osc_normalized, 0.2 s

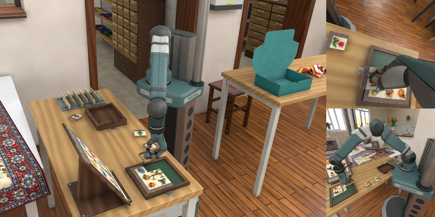R 526 285 77, 34 -50 -80, -46 65 -60, 0, tips 45 49 118, 20 43 118, 5 41 112. Base. Camera 1399 936 864, -74 -49 -46, -58 82 5

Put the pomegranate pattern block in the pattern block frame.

[-0.021, 0.077, -0.113, 0.000, -0.008, -0.049, 1.00, 0.000, 0.000, 0.000, 0.000, 0.000, 0.000, 0.000, 0.000, 0.000, 0.000, 0.000, 0.000]
